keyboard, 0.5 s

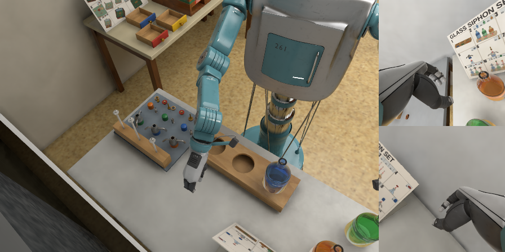R -52 818 352, -3 100 -4, -52 -5 -86, 12, tips 15 28 125, 15 66 126, 6 44 74. L 491 882 179, 1 100 -3, 15 3 99, 42, tips 15 -18 124, 24 -75 126, 6 -76 125. Base. Camera 1896, -7 82 57, 100 9 0

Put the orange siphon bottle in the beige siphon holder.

R> a29 f7 w35 e2 L> a38 f19 w2 z2 thumb 0 1 0 index 0 -1 0 middle 0 -1 0
